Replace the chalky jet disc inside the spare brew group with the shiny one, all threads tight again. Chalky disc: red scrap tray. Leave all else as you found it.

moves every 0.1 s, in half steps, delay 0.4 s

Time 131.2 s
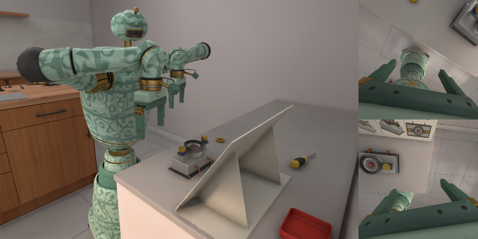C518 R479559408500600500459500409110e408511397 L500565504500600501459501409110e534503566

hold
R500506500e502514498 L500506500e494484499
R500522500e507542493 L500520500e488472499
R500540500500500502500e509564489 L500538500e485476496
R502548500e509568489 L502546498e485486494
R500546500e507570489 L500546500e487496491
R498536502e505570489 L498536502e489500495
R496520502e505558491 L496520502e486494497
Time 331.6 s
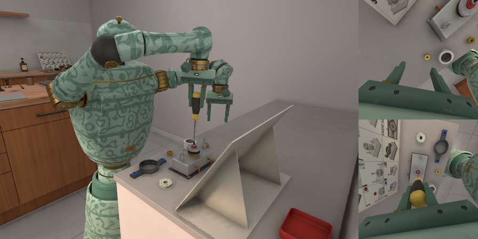C518 R516547439500600500411500545029e448501416 L544576480500600500401500514064e552526551

R500506500498616500500
R500506500498616500500
R500506500498616500500
R500506498498618500500
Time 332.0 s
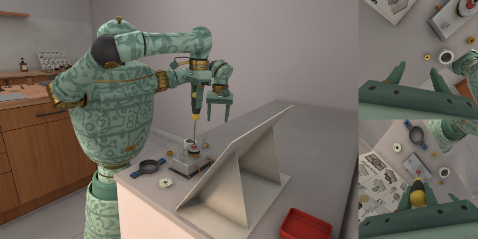C518 R516547440500600500476500597029e448502416 L544576480500600500401500514064e552525551

R500506498498616500500
R500506500498618500500
R500506500498618500500
R500506500498618500500
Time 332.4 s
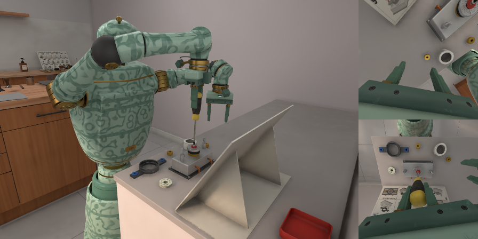C518 R516547440500600500557500582029e448502415 L544576480500600500401500514064e552525551

R500506498498618502500
R500506498498618502500
R500506498498616500500
R498506500498616500500
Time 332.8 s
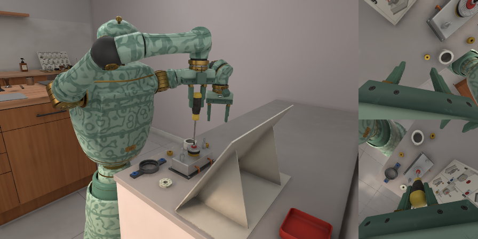C518 R516547439501600500599499512029e448503415 L544576480500600500401500514064e552525551

R500506500498616500500
R500508500498616500500
R500508500500610500500
R500506498500570500500
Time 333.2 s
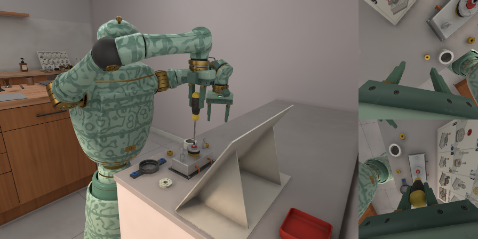C518 R516547439500600500574500432029e449503415 L544576480500600500401500514064e552525551

R500506498500528500500
hold
hold
R500496500
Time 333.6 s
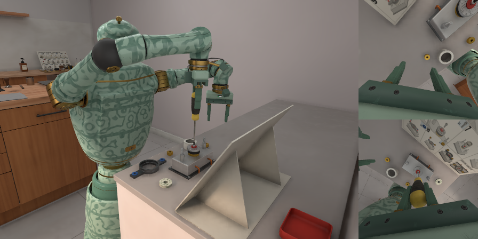C518 R516547439500600500504500400029e449504414 L544576480500600500401500514064e552525551

R500488500500492500500
R500486500500454500500
R498492502500410500500
R498498502500390500500
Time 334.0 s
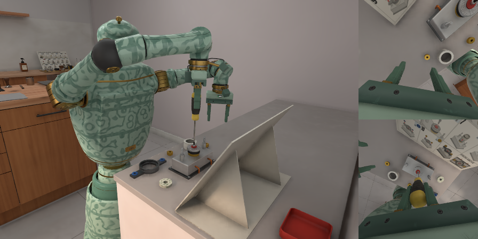C518 R516547439500600500499500400029e449504414 L544576480500600500401500514064e552525551

R500498502500386500500
R500498500500384500500
R498498500500384500500
R498500500500384500500
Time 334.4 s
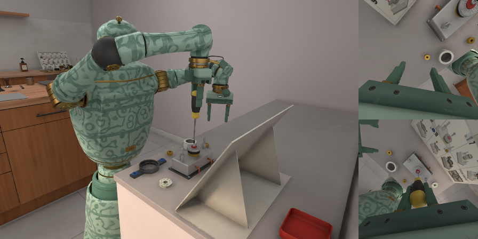C518 R516546439500600500542500409029e449503415 L544576480500600500401500514064e552525551

R498498502500384500500
R498498502502384500500
R498498502502384500500
R498500500500384500500
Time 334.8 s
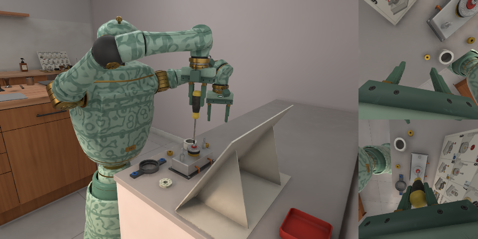C518 R516546439500600500596500472029e449502416 L544576480500600500401500514064e552525551

R500500500500384500500
R500498500502384500500
R498498500502386500500
R498498500500384498500
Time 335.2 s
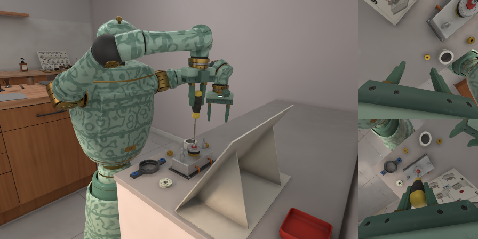C518 R516546439500600500584500554029e448501416 L544576480500600500401500514064e552525551

R498498500500386500500
R498498500502384500500
R498498500502384500500
R498500500500384500500
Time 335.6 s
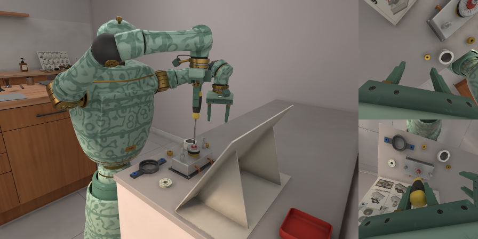C518 R516546439500600500515500599029e448501416 L544576480500600500401500514064e552525551

R498500500500386500500
R498498502500386500500
R500500500500390500500
R500506500500432500500
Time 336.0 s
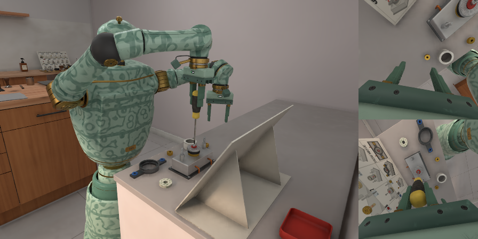C518 R516546439500600500434500575029e448500416 L544576480500600500401500514064e552525551

R498512500500474502500
R498510500
R498512500500508500500
R498512500500548502500
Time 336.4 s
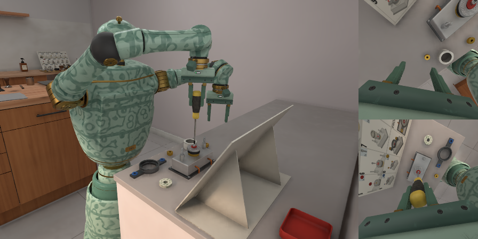C518 R516546439501600499400501506029e448500417 L544576480500600500401500514064e552525551

R500512500500592502500
R500514502500614502500
R500514502500618500500
R500514502500616500500
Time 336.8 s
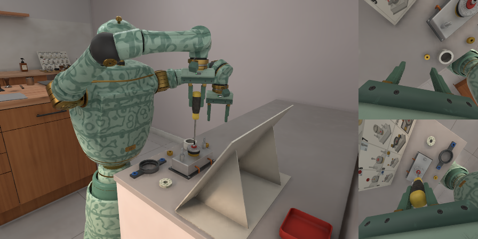C518 R516547439501600500400501507029e447500416 L544576480500600500401500514064e552525551

R502514500500618500500
R502514500500620500500e505514491
R502514500500620500500
R502514500500616500500
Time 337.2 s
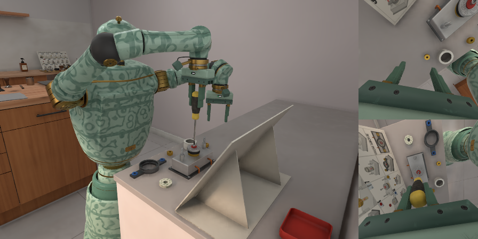C518 R516547439501600499436501577029e448500416 L544576480500600500401500514064e552526551

R502514500500616498500
R502514500500618498500
R502514498500618500500
R504514498500620500500
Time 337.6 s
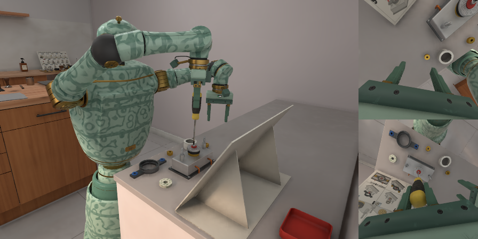C518 R516547439500600499517501599029e448501416 L544576480500600500401500514064e552525551

R502514500498620500500
R502514500498620500500
R502514498498620500500
R502514498498616500500
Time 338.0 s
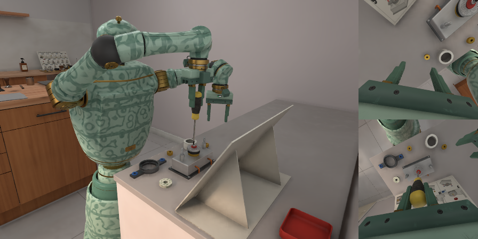C518 R516547439500600500585500553029e448502415 L544576480500600500401500514064e552525551

R502514498498616500500
R500514498498618500500
R500514496498620500500
R500514496498620502500e505520489
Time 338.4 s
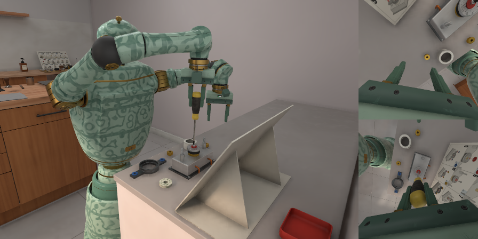C518 R516547440500600501595500469029e449503415 L544576480500600500401500514064e552525551

R500514498498610502500e507520491
R500512500498570502500e504510498
hold
R500508500500506500500
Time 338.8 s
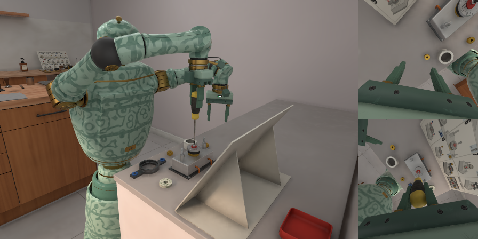C518 R516547439501600501539500408029e449503414 L544576480500600500401500514064e552525551

hold
hold
R500496500
R500488500500494500500
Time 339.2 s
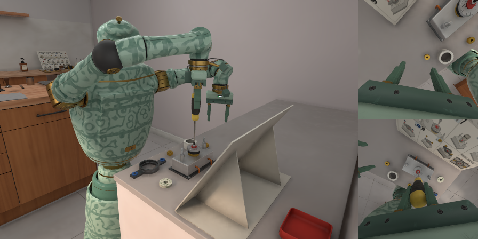C518 R516548439500600500499500400029e449505414 L544576480500600500401500514064e552525551

R500486500500454500500
R498492500500410500500
R498498502500388500500
R500500502500384500500
R500498500500382500500
